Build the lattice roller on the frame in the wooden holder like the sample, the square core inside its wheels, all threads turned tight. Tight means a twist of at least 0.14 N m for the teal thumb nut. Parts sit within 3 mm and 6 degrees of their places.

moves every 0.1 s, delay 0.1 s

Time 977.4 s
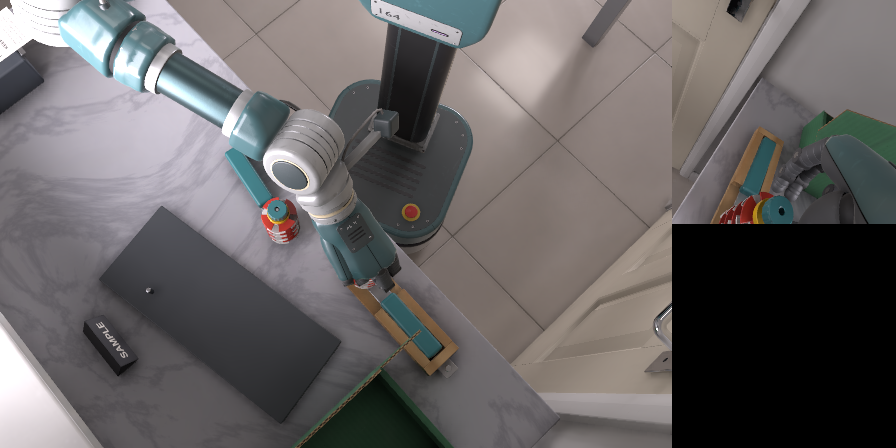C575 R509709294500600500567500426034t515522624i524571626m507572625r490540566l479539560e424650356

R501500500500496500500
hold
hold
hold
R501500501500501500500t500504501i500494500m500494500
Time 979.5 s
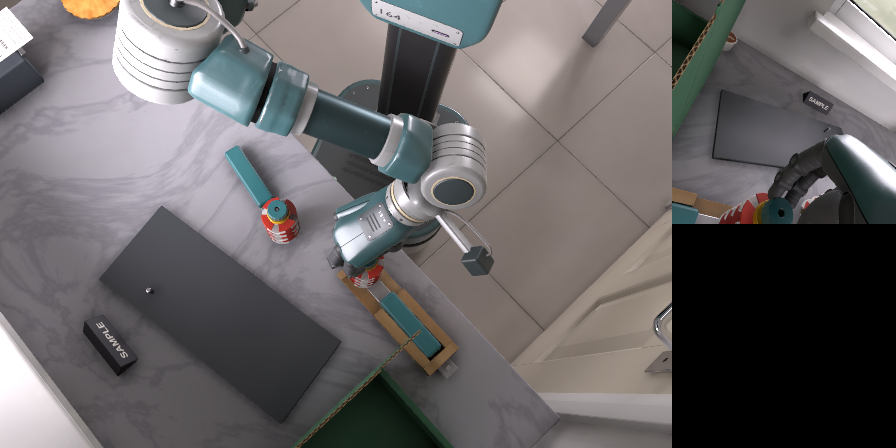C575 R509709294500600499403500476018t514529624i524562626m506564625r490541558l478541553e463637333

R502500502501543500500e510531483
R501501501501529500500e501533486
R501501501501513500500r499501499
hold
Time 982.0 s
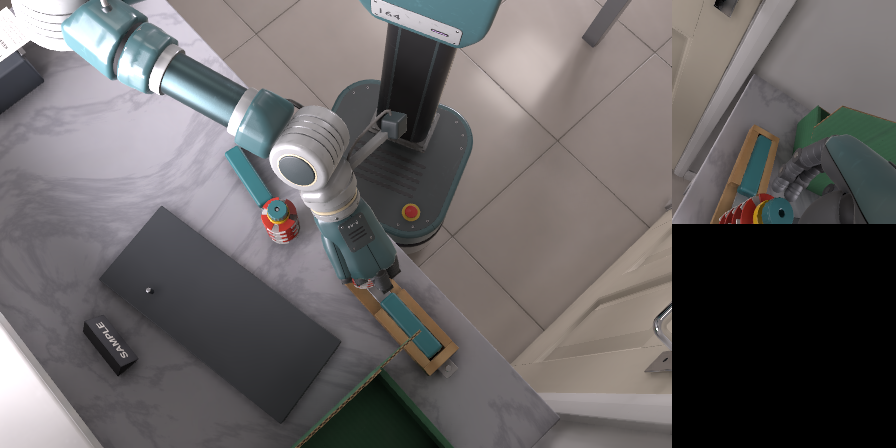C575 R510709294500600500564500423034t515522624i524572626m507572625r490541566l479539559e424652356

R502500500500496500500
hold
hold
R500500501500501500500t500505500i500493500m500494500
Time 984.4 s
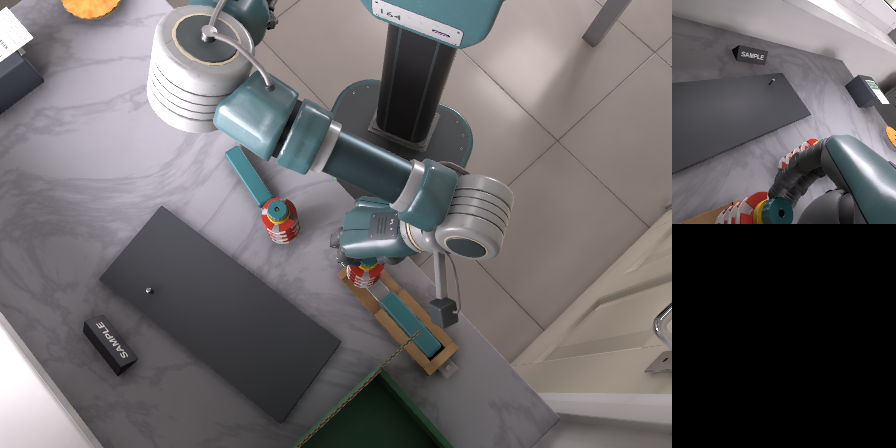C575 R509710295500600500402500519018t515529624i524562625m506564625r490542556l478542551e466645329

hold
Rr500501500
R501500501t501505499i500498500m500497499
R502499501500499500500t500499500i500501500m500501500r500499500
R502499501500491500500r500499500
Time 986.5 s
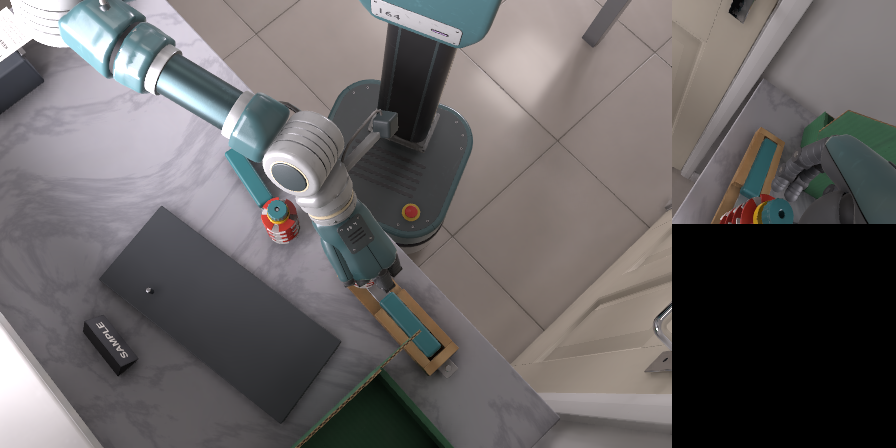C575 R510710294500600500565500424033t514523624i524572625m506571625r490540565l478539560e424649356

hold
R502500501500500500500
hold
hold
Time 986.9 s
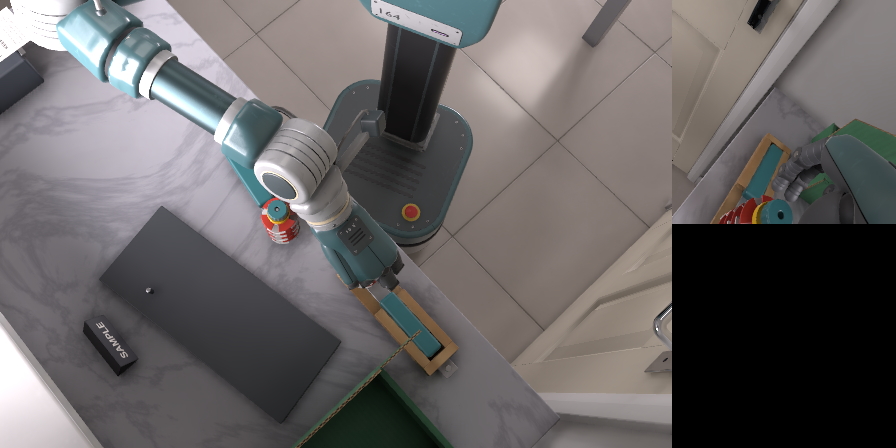C575 R510710294501600500569499428033t514523624i524572625m506571625r490540565l479539560e424651356

R500500501t501502501i499496500m500496500
R500500501500501501500t501507501i499491500m500491500
Rt500511500i500488500m500489500
R501499501500503500500t500505499i500498499m500497499
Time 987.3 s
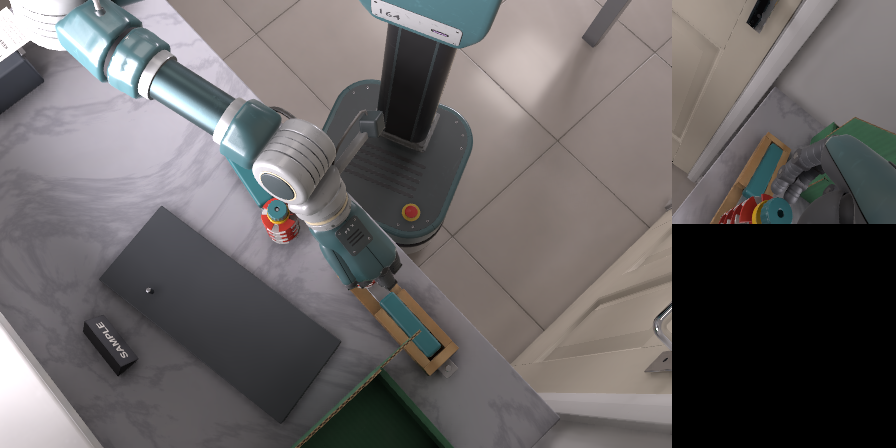C575 R509710294500600500569500427024t515527625i524566626m506565626r490540565l479539560e424650356

R501500501500513500500t500508498i500498499m500497498r500500498l500500498
R502501501501526500500t501512496i499497498m499495497r500500497l501500497
R503500502501537500500t502510497e512487491
R502500501500544501500t502510498i499495499m500493498r500500497l501501497
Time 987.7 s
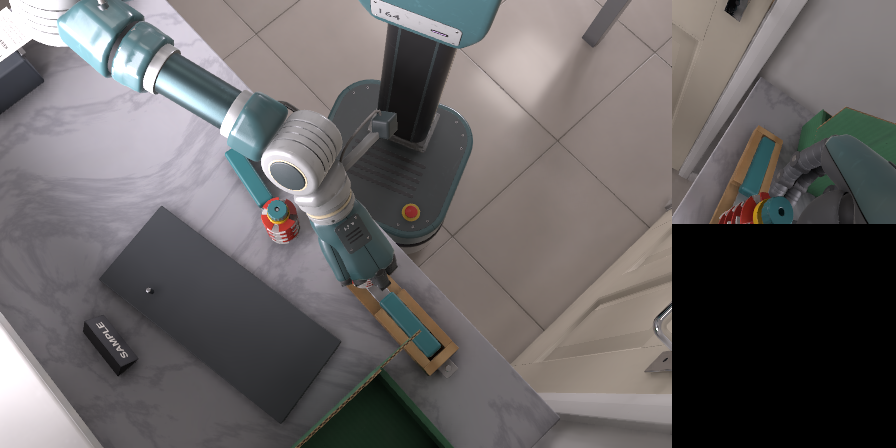C575 R509710295500600501549500413019t515530624i524563625m506565625r491540563l479539557e426646355

R502500501500549501500r500500497
R502500501501554501500m500493498l500500498
R502500501501557500500r499500497l500500498
R502501501500558500500e549486470
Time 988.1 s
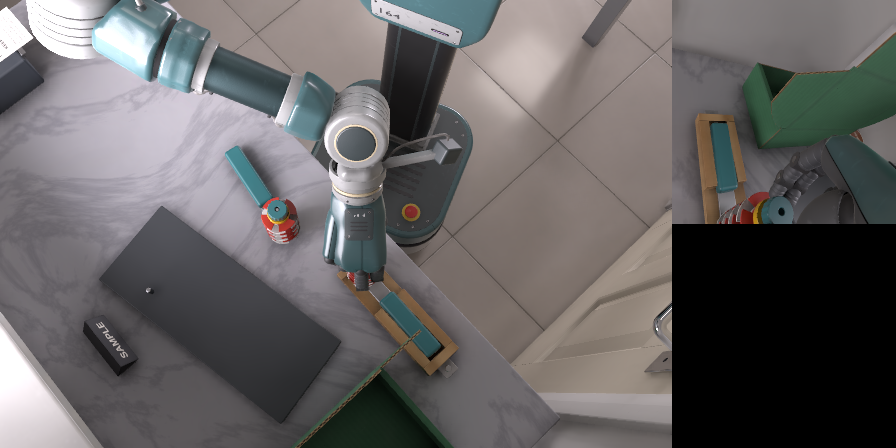C575 R509710295500600500489500401019t515530624i524563625m507565625r491540560l479540555e436642347

R501501501500558501500t502510497r500501497l500501498
R501501501501558501500
R502501502502557501500e542501479
R502500502502557500500t501510497r499501499l500501498e540497485
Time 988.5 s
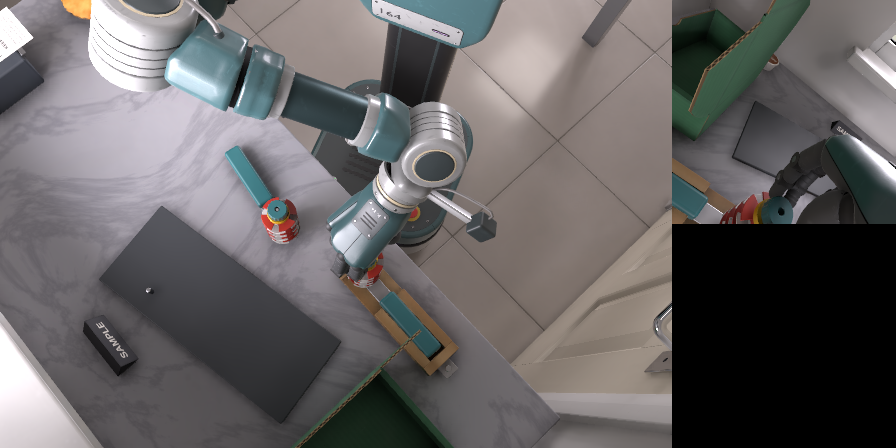C575 R509710295501600499414500449019t515530624i524563625m506564625r490541557l479541552e459638334

R502500502501552500500e526511485
R501500502500543501500e509531483
R500501501500528500500r500502499e501533486
R500501501500512500500
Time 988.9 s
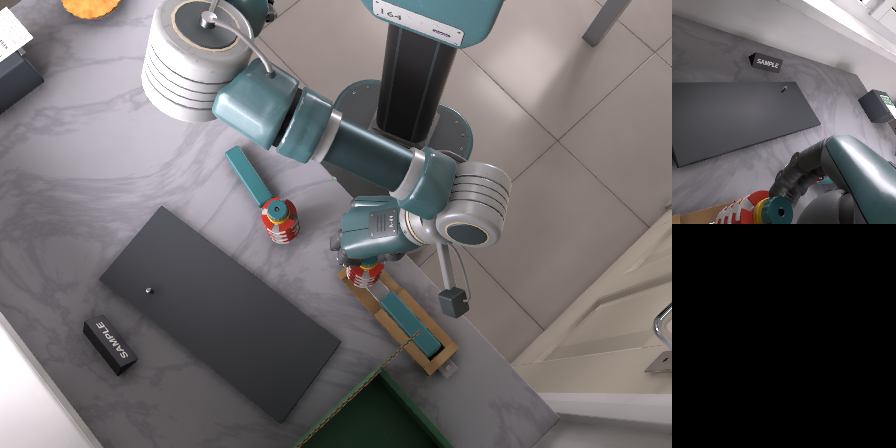C575 R510710295500600499400500509019t515529624i524563625m506564625r490542556l478542551e465643329

R501500502500503500500
hold
hold
Ri499497499m500495498
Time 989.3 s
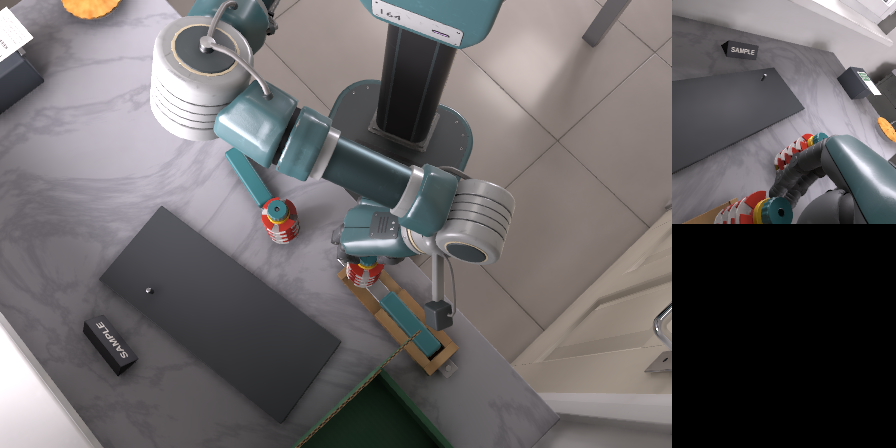C575 R510710295500600500402500520019t515529624i524562625m506564625r490543556l478542551e465647328

R500500500500499500500t500505499i500499500m500498499
R501499500500496500500t500499500i500501500m499500500
R501499500500486500500m500501500e497491504
R501499501499473499500t500498500i500501500m500502500e498474511
R501499501499459499500t500498500i500502500m500502500e491468517
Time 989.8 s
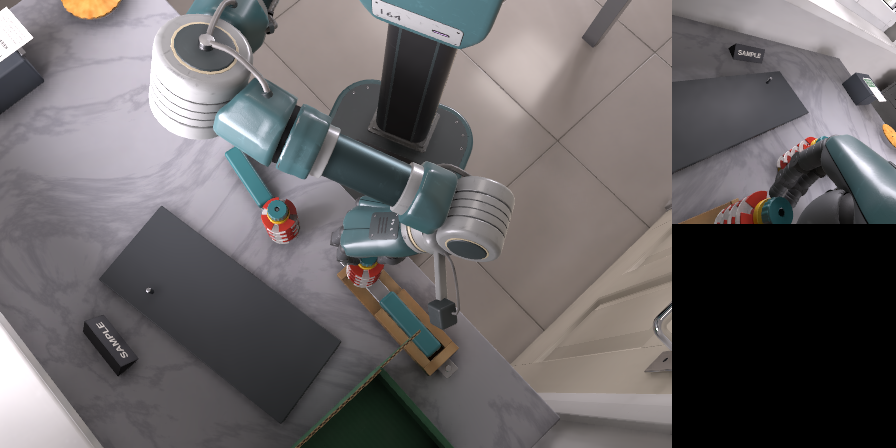C575 R510710295500600500400500507022t516527624i524564625m506565625r490543556l478542551e465642330

R500499501500449500500t500497500i500503500m500503500
R500500501500444500500t500496500i500506500m500505500r500499502l500499501
R500500500500443500500r500498506l501498505e456505519
R500499500499443499500r500498504l500498504
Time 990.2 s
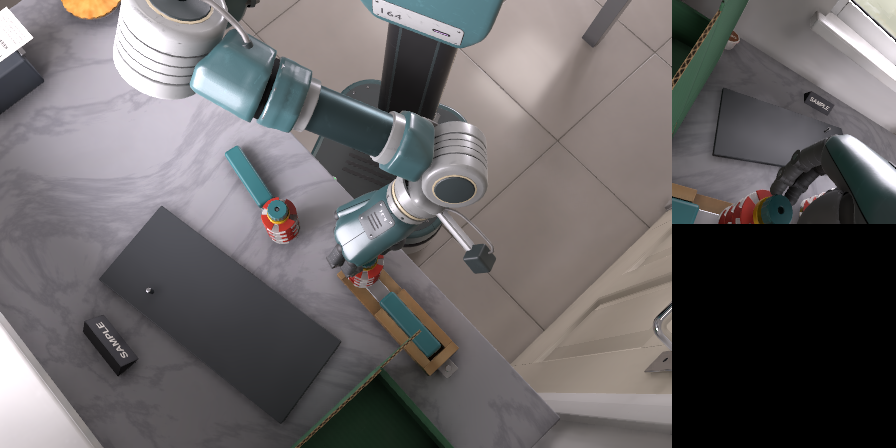C575 R510710295500600500421500439030t516524624i524569625m506569625r490543557l478541551e453637338

R501499501499443499500r500499507l501499506
R501499501499443500500r500499505
R501500501499444500500l501500504
R500500500499448499500r500500502l500500502e462518529
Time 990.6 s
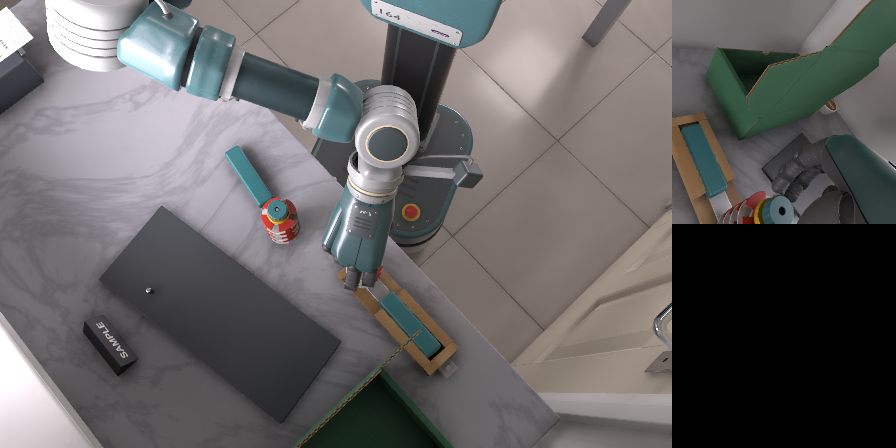C575 R509710295500600500481500402033t516523624i524571625m506571625r490541564l479539557e438641346

R500500500500452499500t499500500r500500501
R501500499500457499500
R501500498499462499500
R501500499499472499500
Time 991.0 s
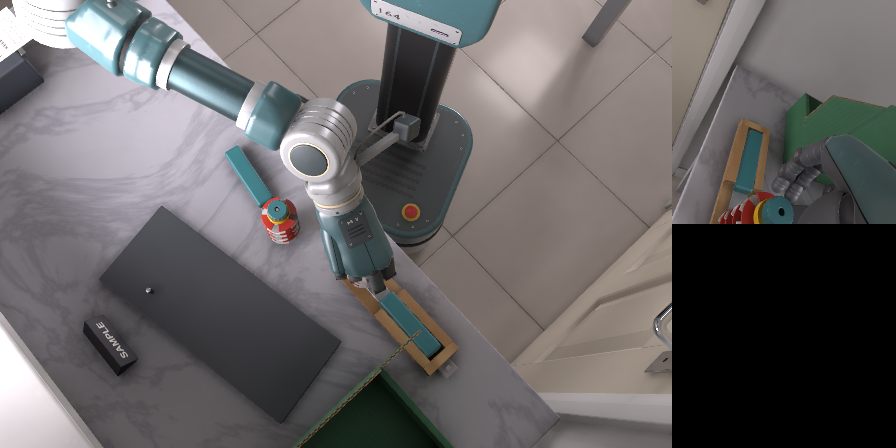C575 R509710295500600501554500416033t515523624i524571625m506571625r490540566l478539559e424650356

R501500500499486500500
R502500500500496500500
R502500501
R501500501
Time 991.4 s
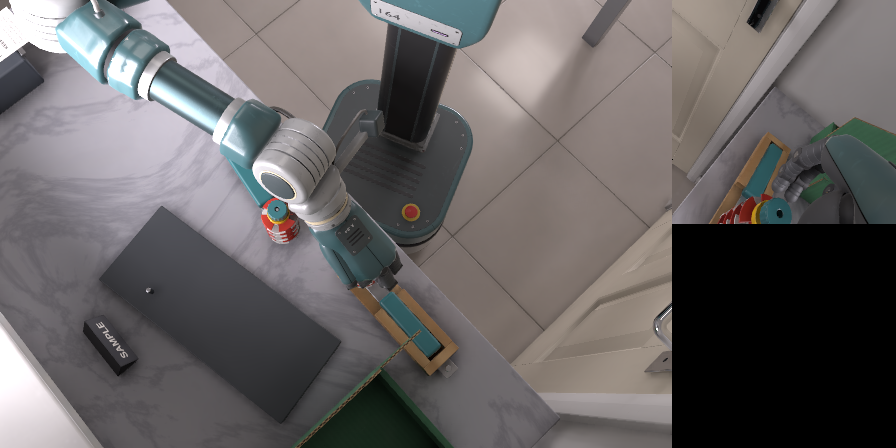C575 R509710294501600500569499428033t515523624i524571625m506571625r490540566l478539559e423652356

hold
hold
Rt500503500i500498500m500497500
R501500501500501501500t500508500i500492500m500491500
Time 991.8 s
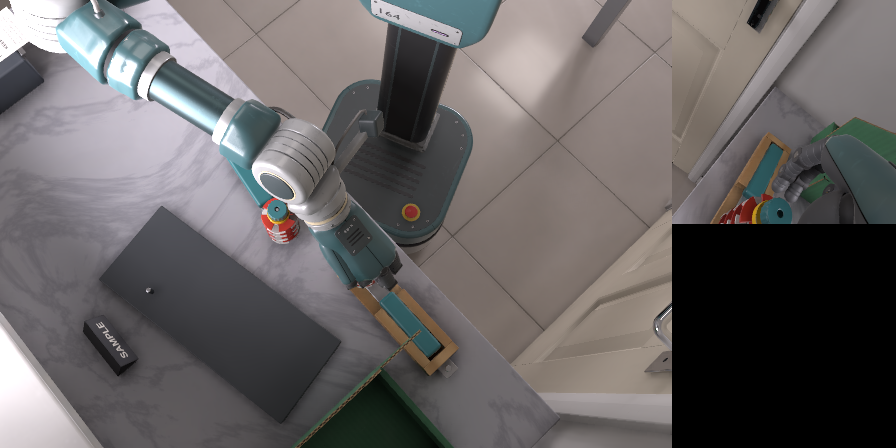C575 R509710294501600500569500428032t515523624i524571625m506570625r490540566l478539559e423652356

Rt500506500i500493500m500494500
R501500501500503500500t501505499i500498500m500498499r500500499l500500499
R501500501500513500500t501508498i499499499m500498498r500500497l501500497
R501501501500526500500t501510497i499498499m500497498
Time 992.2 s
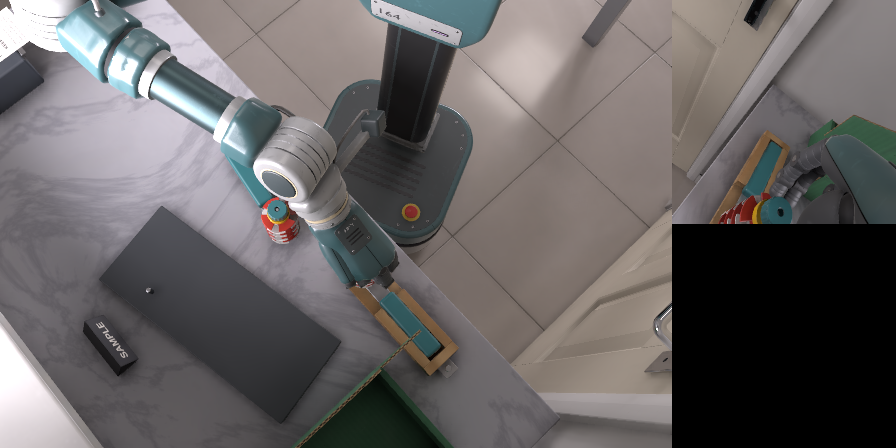C575 R509710295501600500566500425022t515528624i524565625m506565625r490540565l478539559e423652356

R503500501501537500500i499497499m500496499r500500497l501501497e511489491
R503500501501544500500t501509498i500495499m500495499r500500497l501500498
R502500500501549501500m500494498l500500498
R502500500500554501500r500500497l500500498
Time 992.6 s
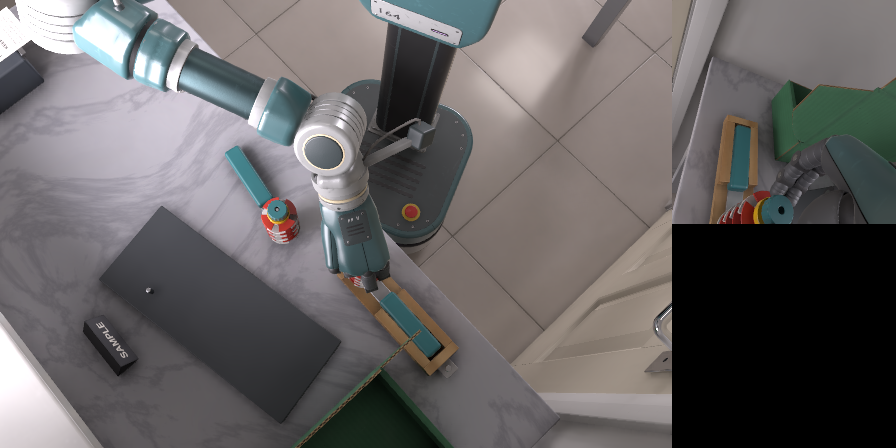C575 R509710295501600501509501400019t514530624i524564625m506565625r490540561l479540555e431645350

R502501500500557501500l500500498
R502500501501558501500t502509498i499497499r500501497l500501498e549486469
R501500501501558501500
R501500501501558501500
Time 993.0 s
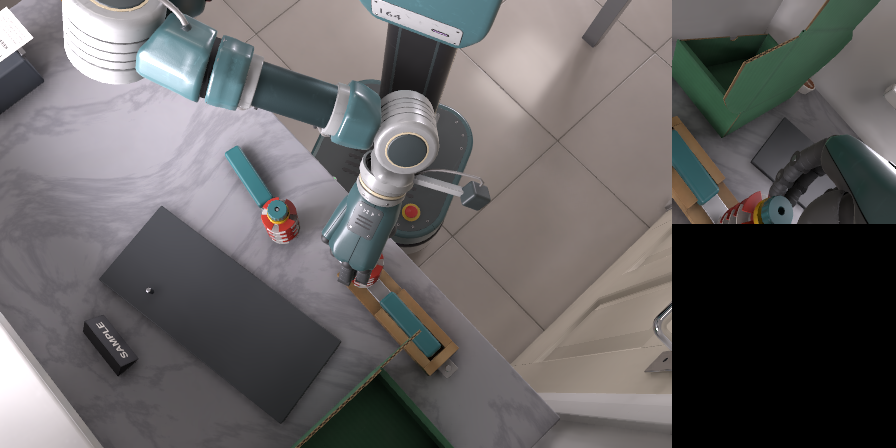C575 R509710295501600499434500425019t514530624i524564625m507565625r490541558l479541553e449640338

R501501502501557501500r500501498l500501499e544495480
R501501502501557501500e542492486
R502500502501552501500e528507486
R502500501501543500500m499495499r499501499l500500499e512525485
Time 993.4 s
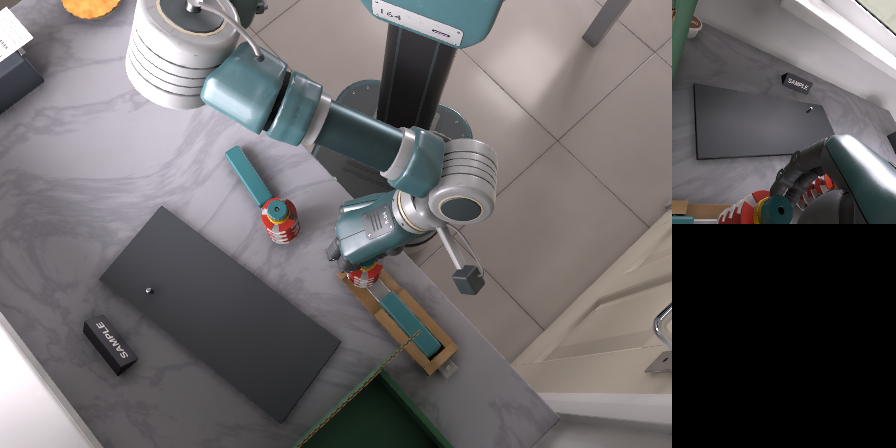C575 R509710295500600499401500486019t515530624i524564625m507565624r490542556l478541552e462638333

R500500501500528500500
R500500501500512500500e501512495
hold
R501500501500500500500t501506499i500498500m500497499r500501500
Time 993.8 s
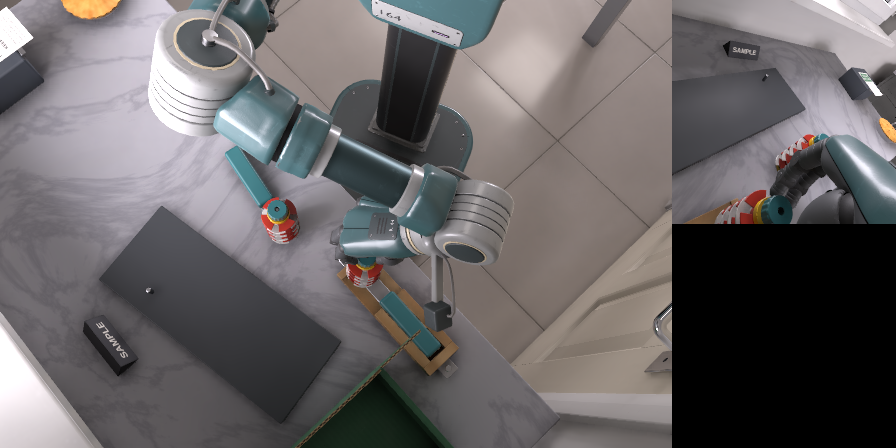C575 R510710295500600500402500519019t515529624i523564625m506564625r490542556l478541551e466645328

Rt501507498
R500500501t500504499i500499499m500499499
R500499501500499500500t500501500i500500499m499500500r500499500
R500499501500491500500t500499500i500501500m500501500e498496502
R501499501500478500500t500499500i500502500m500502500e499479509
R501499501499464500500t500498500i500503500m500503500e497467516
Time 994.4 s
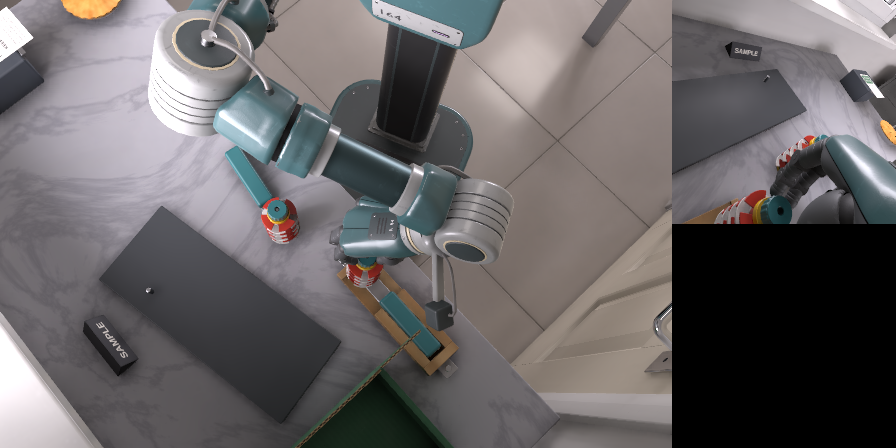C575 R509710295500600500401500515022t515528624i524565624m505565625r490542556l478541551e465645329

R501499501499452500500t500497500i500503500m500504500e486472519
R500500501500445500500t500496500i500504500
R499500500500443499500m500502500e458503517
R500499500500443499500t500498500i500501500m500502500r500499502l500499502
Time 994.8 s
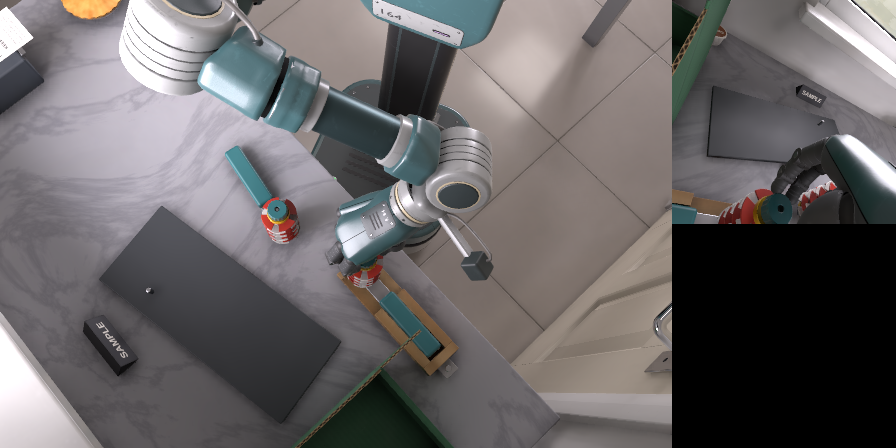C575 R509710295500600500417500445030t515525624i524570625m506569625r490542556l478541551e455635337

R500500501499443499500t500498500r500499503l501498505
R501500501499443500500m501501500r500499507l500499504
R501500501499444500500r500499506l501499503
R501499500499447499500i500501501
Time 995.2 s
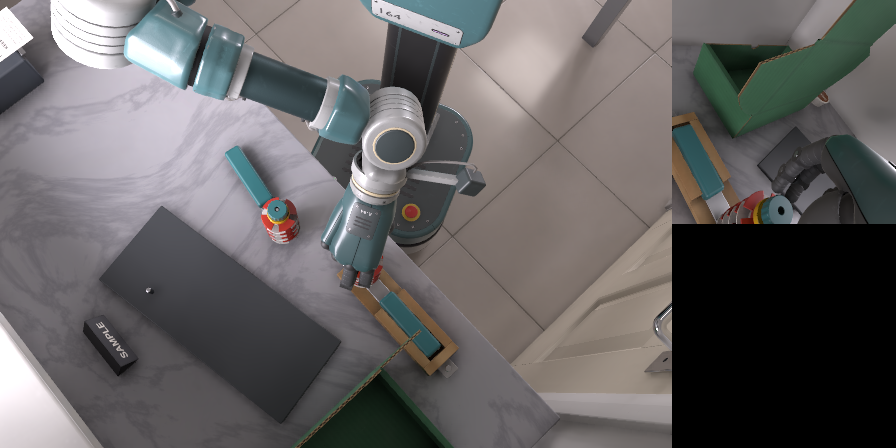C575 R509710295500600500483500401033t515523624i524570625m506571625r490541561l478540555e435640348

R500500500499452499500r500500502l501500502
R500500499499456499500r500500502l500500502
R501500499500460499500r500500502
R501500499500466499500r500500502l500500502
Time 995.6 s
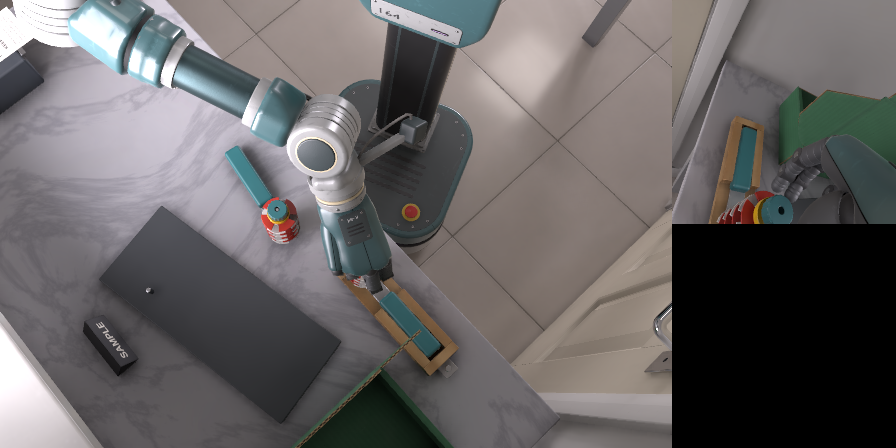C575 R509710295500600500542500409033t515522624i524572626m507571625r490540564l479539557e426646355

R501500499499479499500
R501500500
Rl501500501
hold
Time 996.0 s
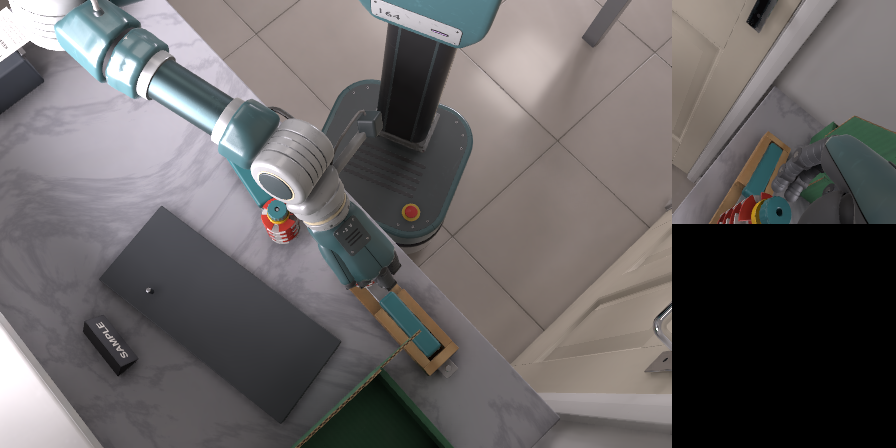C575 R509710294501600500569499428034t515522624i524572626m507571625r490540566l478539559e423651357

Rt500503500i500496500m500498500e502497500
Rt500508500i500491500m500492500
R502500501500501501500t500507500i500493500m500494500
Rt501505499i499497499m500498499r500500499l500500499
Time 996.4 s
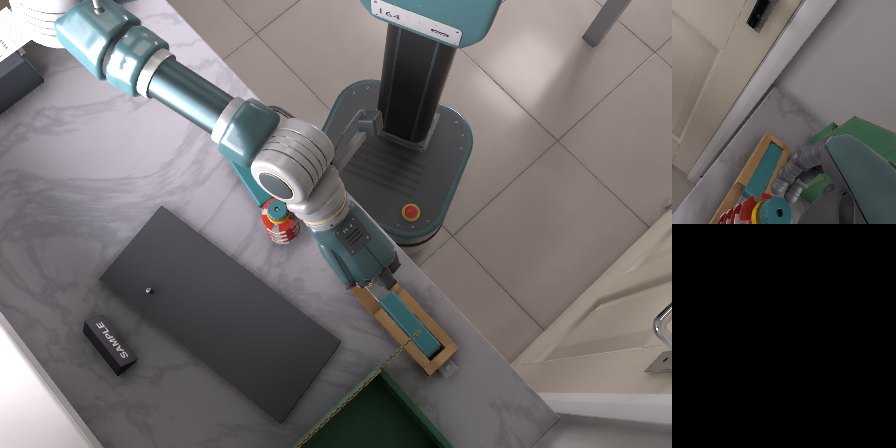C575 R509710294501600500569499428024t515527624i524566626m507566625r490540566l479539559e424650357

R502500501500503500500t501508498i499497499m500498499r500500497l500500497
R501500500501513500500t501508498
R502500501501526500500t501509498i500495499m500497499r500500497l501500497
R503501501501537501500m499496499r500500497l501501498e511488491
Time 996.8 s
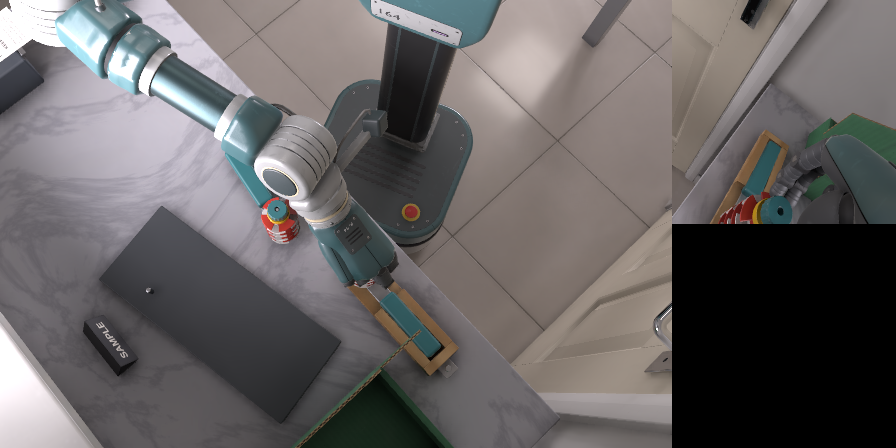C575 R509710295501600501559500419020t514529624i524564625m507565624r490540563l479539557e425647356

R502501501500544501500t502509498i499494499r500500497l501501498
R502501501500549501500t502510498m500495499r500500497l500500498
R502501501501554501500m500495499r500500497l500500498
R502501501501557500500i499494498l500500498
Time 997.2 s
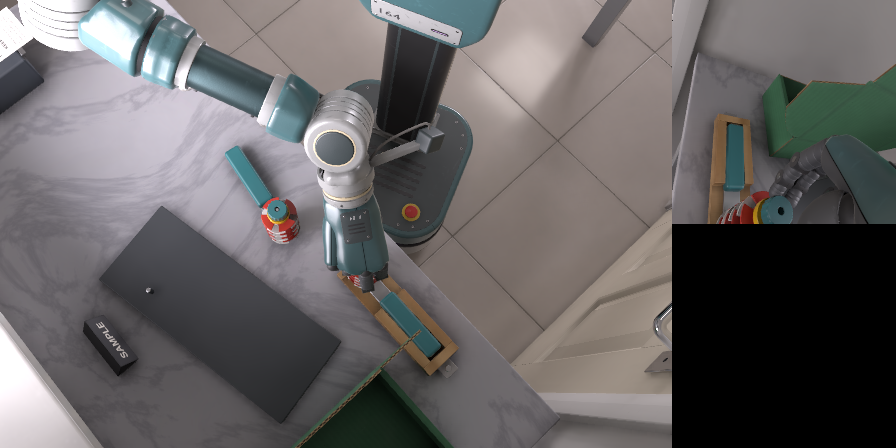C575 R509710295500600500509500400019t514530624i524564626m506564625r490540560l479540554e432643351

R502501501501558501500r500501497l500501498e549486470
R501501501501558501500
R502501501501558501500
R502501502501557501500
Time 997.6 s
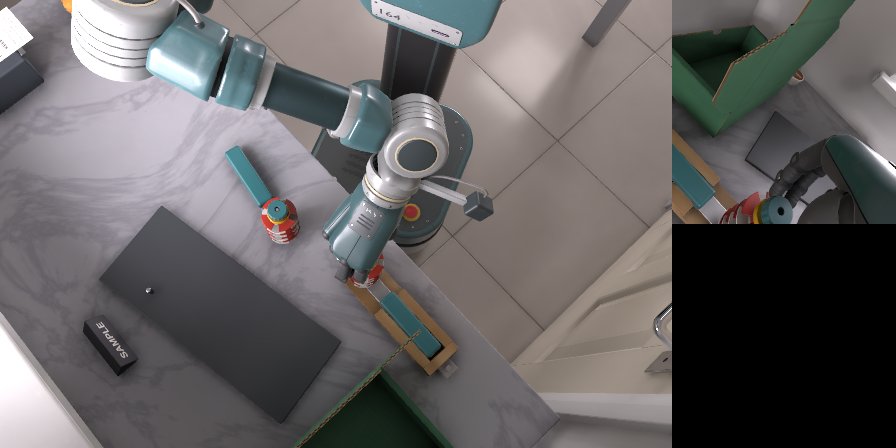C575 R509710295501600499427500432019t514529624i524563625m506564625r490541557l479541552e455638336

R502501502501557501500t503511497r499501499l500501499e539500483
R502501502501552501500e527510485
R502500502501543500500e511528484
R501501502501528500500r500502499e500532487
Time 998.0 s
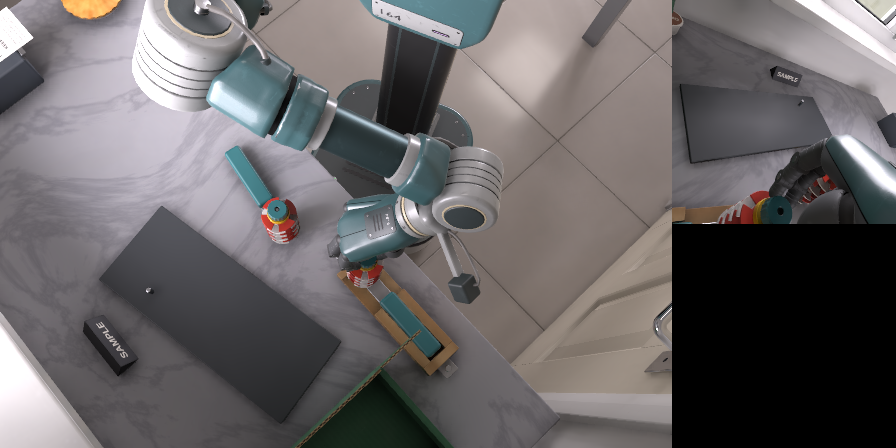C575 R510710295500600499400500494019t514530624i524564625m506564625r490542556l478542551e465639331

R500501501501513500500
hold
hold
hold
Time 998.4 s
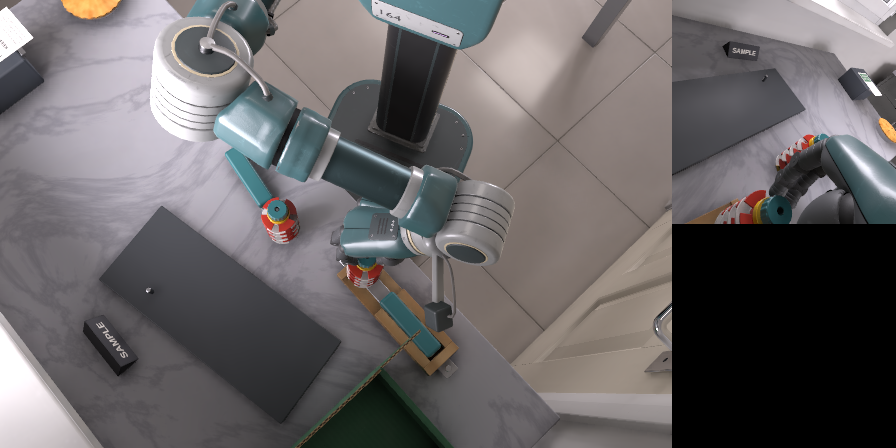C575 R510710295500600500402500520019t515529624i524564625m506564625r490543556l478542551e465647328

Rt502510497m500496498
R500500501t501505499i500497499m500498499
R501499501500497500500t499500500i500501500m500501500
R501499501500486500500t500499500e498490504
R501499501500473499500t500499500i500502500m500502500e499473511
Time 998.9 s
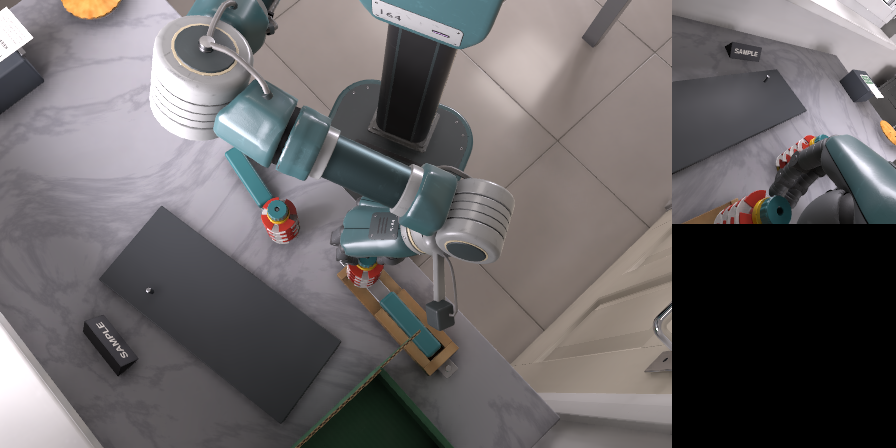C575 R510710295500600500401500516021t515528624i524565625m506564625r490543555l478542551e465647328

R500500501500459499500t500498500i500502500m500502500e491468517
R500499501499449500500t500496500i500503500m500504500
R500500501499444500500t500495500i500505500m500505500r500499502l500499501
R500499500500443500500m500505500r500498506l501498505e456505519
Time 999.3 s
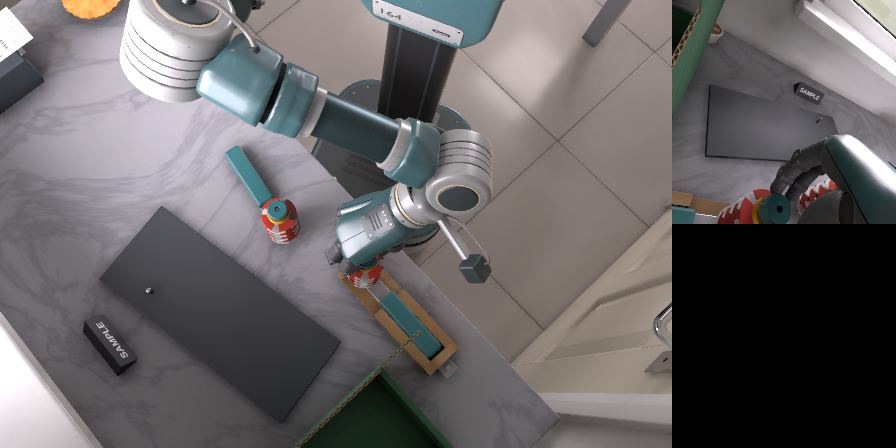C575 R510710295500600500415500447029t515525624i524569625m506569625r490543556l478542551e457636336

R500500500500443500500i500502500m500503501r500498504l500498504
R501500501499443499500r500499507l501498504
R501499501499443499500r500499505l500499505
R501499501499444499500r500499505e454518531
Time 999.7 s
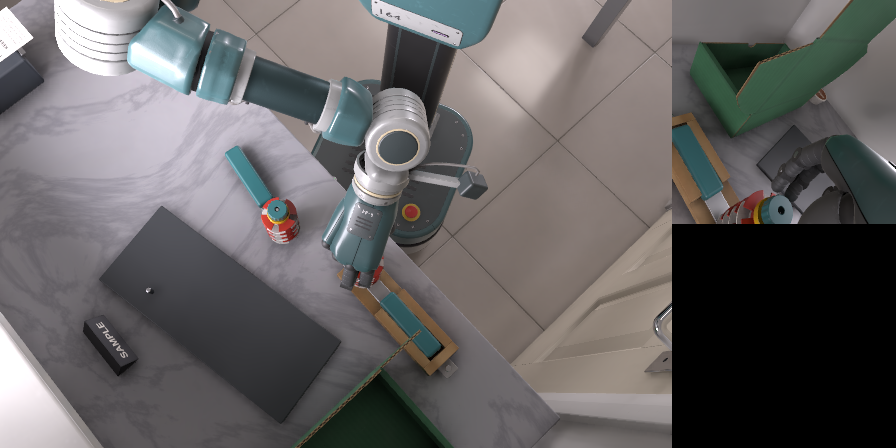C575 R509710295500600500471500404033t515523624i524571625m506572626r490541563l479539556e443640343

R500500500499448500500r500500502
R501500500500452499500r500500501
R501500499500457499500
R501500498499462499500
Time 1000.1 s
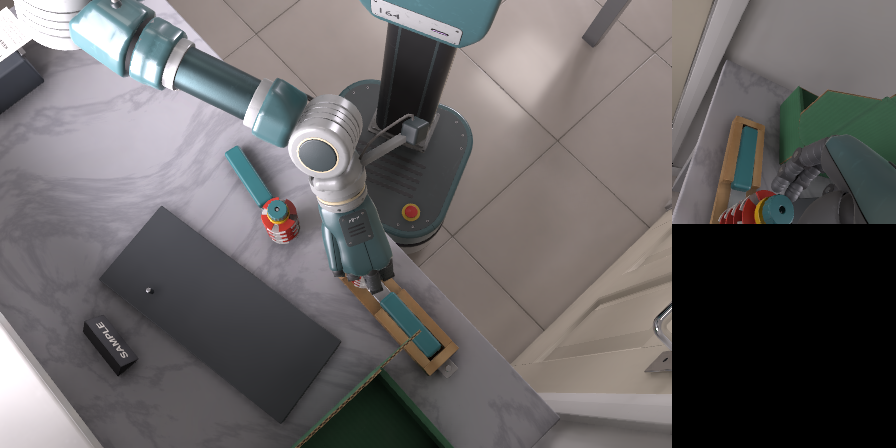C575 R509710295500600500542501409033t515523624i524571625m506572626r490540566l478539559e427646354

R500500499499472499500
R500500500500486499500
R501499500500496500500
R502500501
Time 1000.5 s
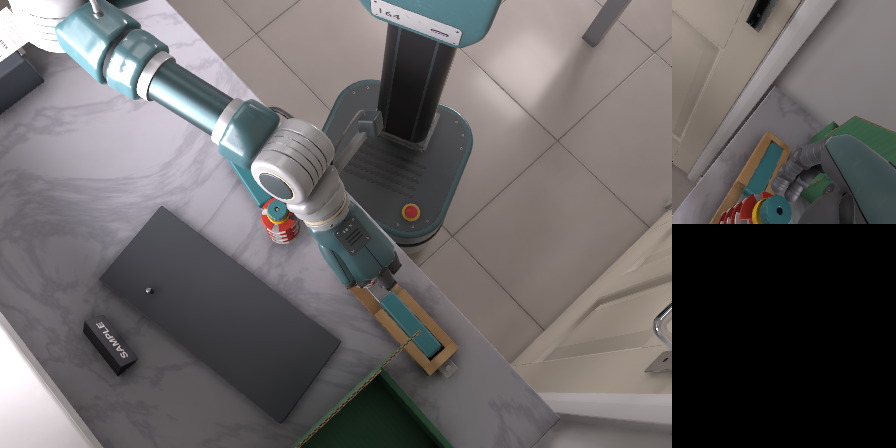C575 R509710295501600500569500428033t515523624i524571625m506572626r490540566l478539559e423652356

hold
Rt500505500i500494500m500494500
R502500500500501500500t500511500i500488500m500488500
Rt501503500i499498500m500498499
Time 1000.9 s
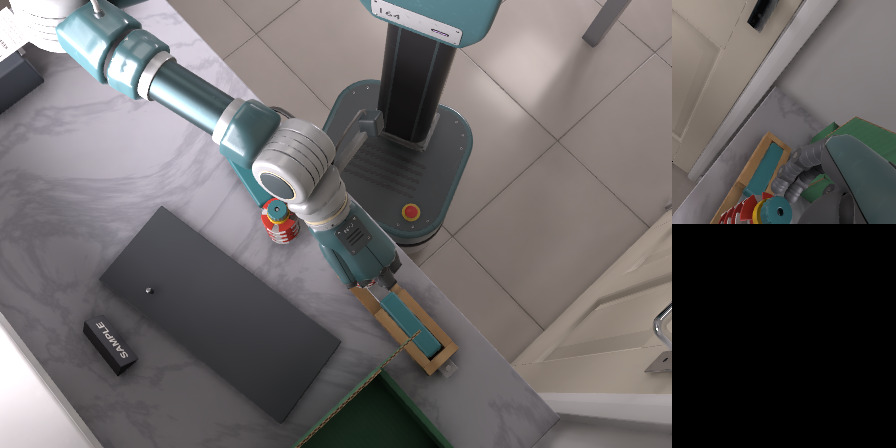C575 R509710295501600500569500428028t515525624i524568626m506568626r490540566l478539559e423652356

Rt501507498i499496499m500496498r500500498l501500499
R502500501500507500500t501511497i499496498m500496498r500500497l501501497
R502501501501520501500
R502501501501532501500i499495499m500496499r500500497l501500497
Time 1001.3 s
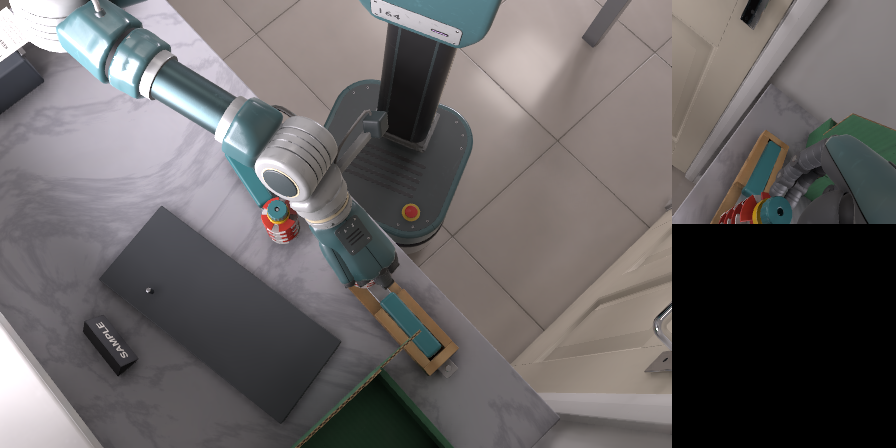C575 R509710294500600500559500419019t514530624i524564625m506564625r490540563l479540557e424650356

R503500501500541501500t503510498r500500497l500500498
R502501501500547500500l500500498
R502501501500552500500m500495498r500500497l500501498
R502501500501555501500l500501498
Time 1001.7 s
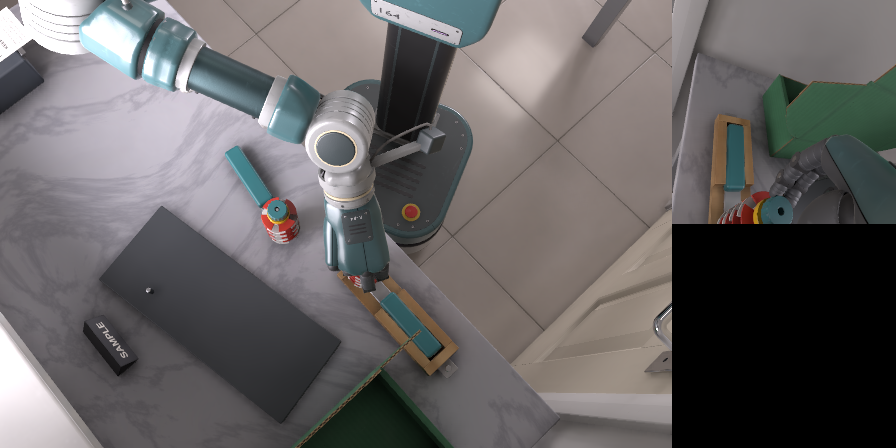C575 R509710295501600500499500400019t514530624i523564625m506564625r490540560l479540554e433643349

R502501500501557501500
R502501501501558501500r500501498l500501498
R502501501501558501500
R502501501501558501500e545499477
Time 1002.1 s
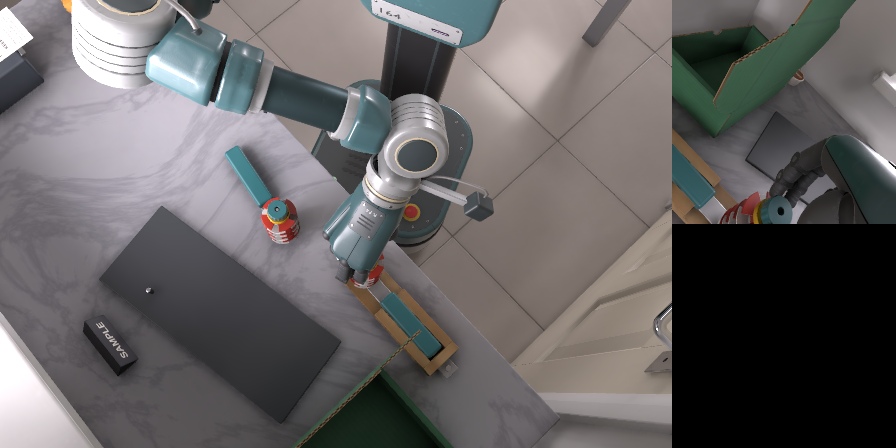C575 R509710295501600499434500425019t514530624i523564625m507564625r490541558l478541552e447640339

R502501502501557501500r499501499l500501499e544494483
R502501502501555501500
R503501502501548500500e521517485
R502501501501537500500i499494498r500501499e508526487
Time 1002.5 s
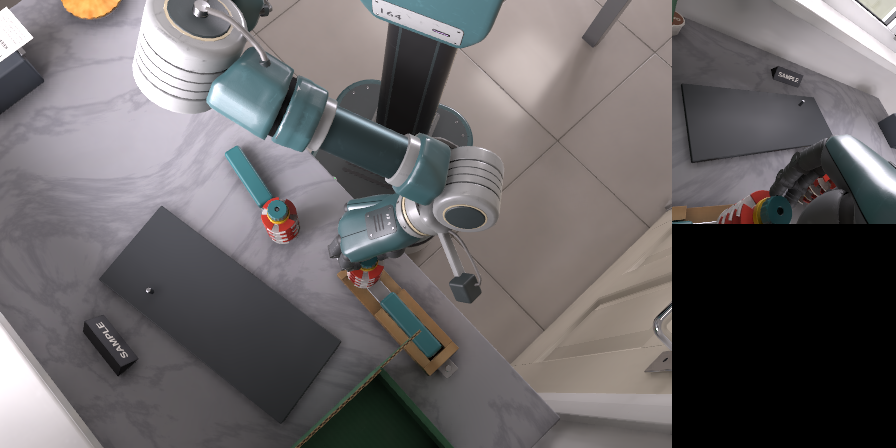C575 R510710295500600499400500501019t515530624i523565625m507564625r490542557l478542551e465641330

R501501501501520500500
R501501501501507500500
hold
hold
